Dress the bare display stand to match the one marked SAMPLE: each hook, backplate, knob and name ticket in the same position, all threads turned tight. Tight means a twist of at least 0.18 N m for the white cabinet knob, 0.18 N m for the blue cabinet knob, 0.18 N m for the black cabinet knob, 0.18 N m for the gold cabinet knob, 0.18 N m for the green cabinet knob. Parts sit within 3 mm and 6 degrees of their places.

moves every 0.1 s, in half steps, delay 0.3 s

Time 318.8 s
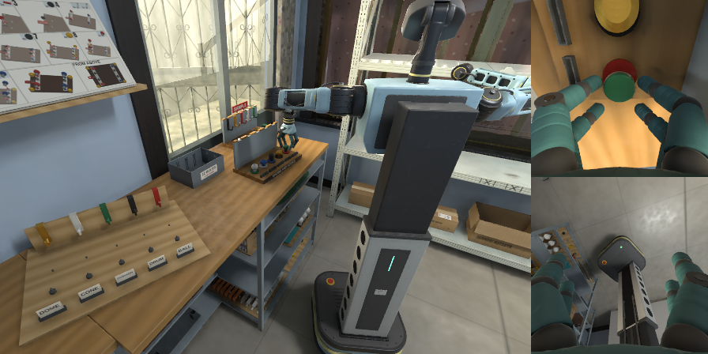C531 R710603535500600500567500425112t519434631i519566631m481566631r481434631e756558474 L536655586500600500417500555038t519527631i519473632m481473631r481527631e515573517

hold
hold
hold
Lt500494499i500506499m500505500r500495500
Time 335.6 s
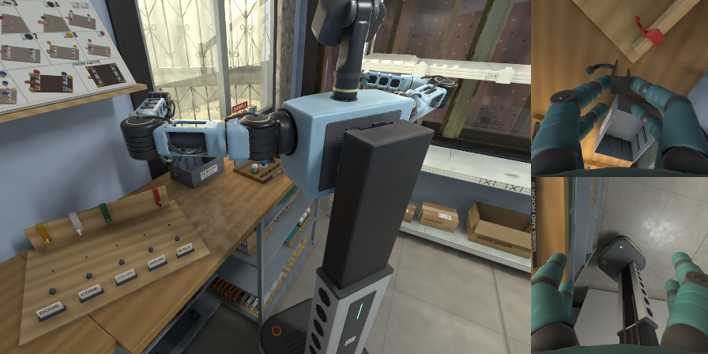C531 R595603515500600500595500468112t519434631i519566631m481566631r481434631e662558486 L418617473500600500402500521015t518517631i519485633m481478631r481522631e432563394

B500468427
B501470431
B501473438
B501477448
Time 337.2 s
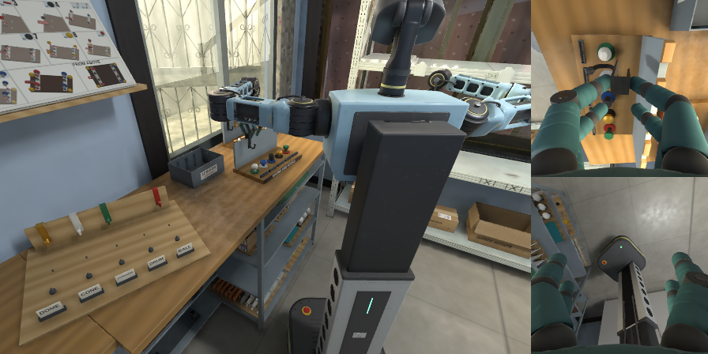C531 R665603498500600500572500431112t519434631i519566631m481566631r481434631e716558441 L487617536500600500420500560015t518517631i519485633m481478631r481522631e469563462

L487500506
L474500518
L458502531500498500500
L449504539502496501500
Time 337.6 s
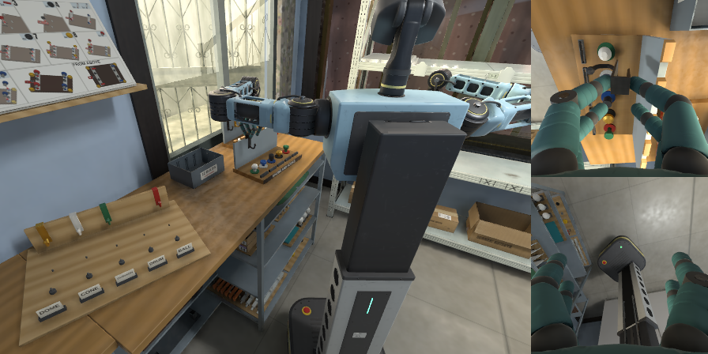C531 R665603499500600500572500431112t519434631i519566631m481566631r481434631e716558441 L487617536500600499420500560015t518517631i519485633m481478631r481522631e469563462

L450504537
L456502531
L474500518
hold
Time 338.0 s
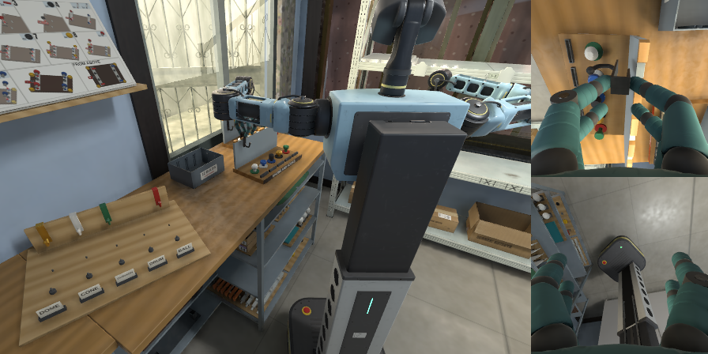C531 R665603498500600500572500431112t519434631i519566631m481566631r481434631e716558441 L480618542500600499419501559015t518517631i519485633m481478631r481522631e471563465

hold
hold
hold
hold
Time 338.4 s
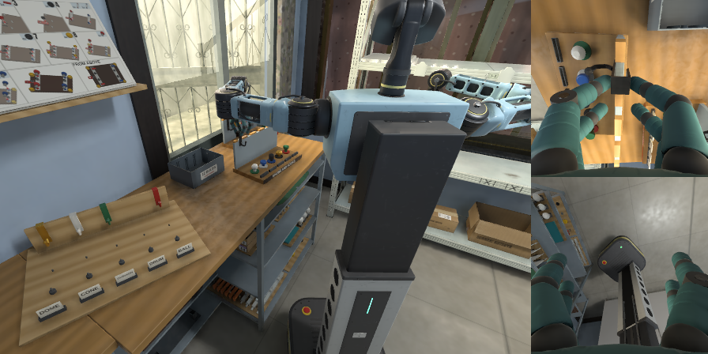C531 R665603498500600500572500431112t519434631i519566631m481566631r481434631e716558441 L475618546500600500419500559015t518517631i519485633m481478631r481522631e473564469

hold
hold
L499498497
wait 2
L499512497
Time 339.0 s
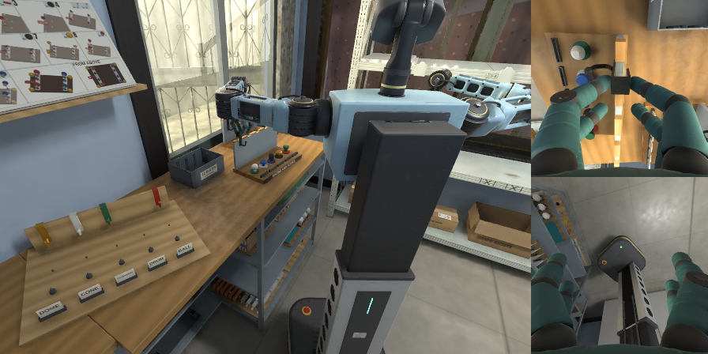C531 R665603498500600500572500431112t519434631i519566631m481566631r481434631e716558441 L475618546500600500419500559015t518517631i519485633m481478631r481522631e473564469

L499524497500502500500
L500536496
L501538498
L501538498
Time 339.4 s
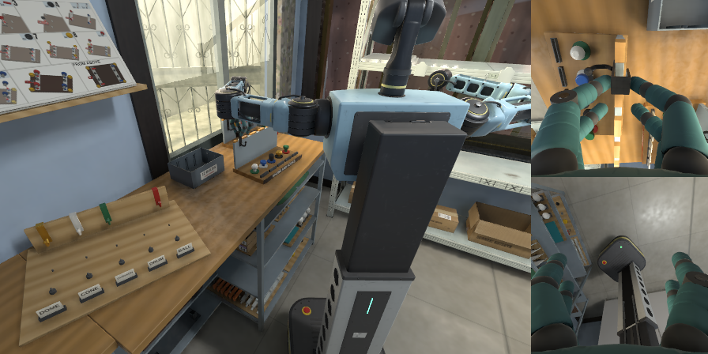C531 R665603498500600500572500431112t519434631i519566631m481566631r481434631e716558441 L475619545500600500419500559015t518517631i519485633m481478631r481522631e473564469

L501536498
L499524497
hold
hold
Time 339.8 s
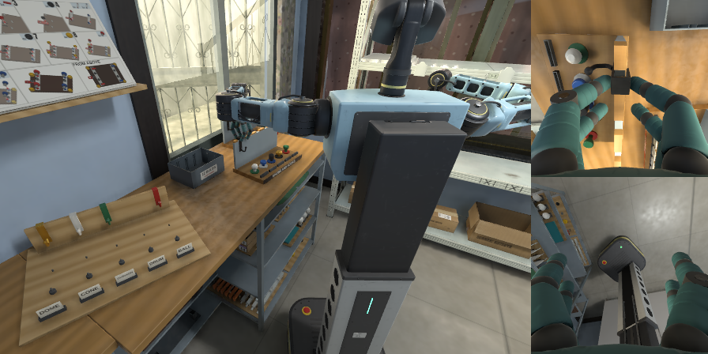C531 R665603498500600500572500431112t519434631i519566631m481566631r481434631e716558441 L475626545500600500420500560015t518517631i519485633m481478631r481522631e473566469

hold
L501498498t501500500i500506498
L501496498t501500500i500502499
L501482498t500501500i500499500m500499500r500501500
L499464497t499502500i500497500m500496500r500504500
L501440498t499504500i500496500m500497500r500503500
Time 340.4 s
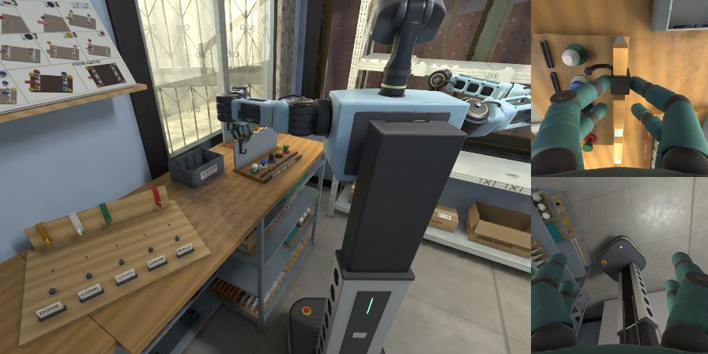C531 R665603498500600500572500431112t519434631i519566631m481566631r481434631e716558441 L475629545500600500420500560016t518517631i519485633m481478631r481522631e473567469

L501422496m500501500r500499500
L501410496t500503500i500492499
L501410496i500495499
L501424498t501501500
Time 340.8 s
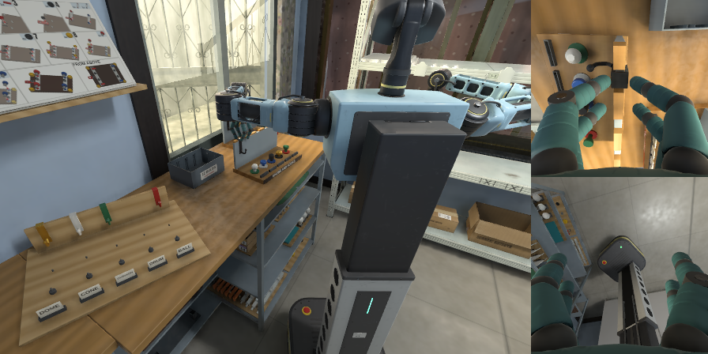C531 R665603499500600500572500431112t519434631i519566631m481566631r481434631e716558441 L475623545500600500420500560021t518519631i519482633m481475631r481525631e473565468

L501442498i500500499
L501466498
hold
hold
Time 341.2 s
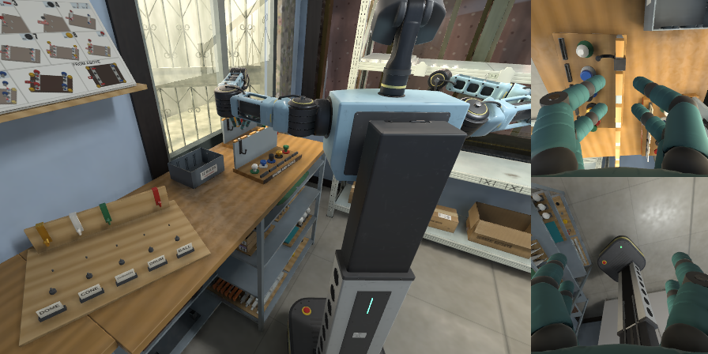C531 R665603498500600500572500431112t519434631i519566631m481566631r481434631e716558441 L475608545500600500420500560030t518522631i519476632m481477631r481523631e473561469

hold
L485510490500510500500
L465524480500524500500
L442544467500540500500
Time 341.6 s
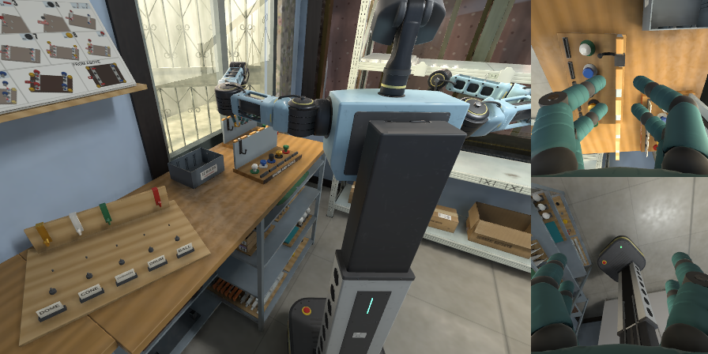C531 R665603498500600500572500431112t519434631i519566631m481566631r481434631e716558441 L475604545500600500420500560029t519523631i519477631m481478631r481522631e474560469

L426562459500552500500
L413574452500558500500
L409576453500560500500
L411576454502562501500
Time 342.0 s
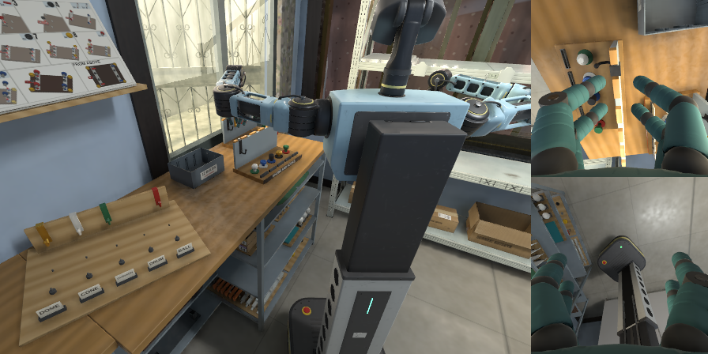C531 R665603498500600500572500431112t519434631i519566631m481566631r481434631e716558441 L470608543500600500428500569029t519523631i519477631m481478631r481522631e472561466

L414572455502560501500
L427560460502550501500
L446546469501538503500
L469526480501522503500
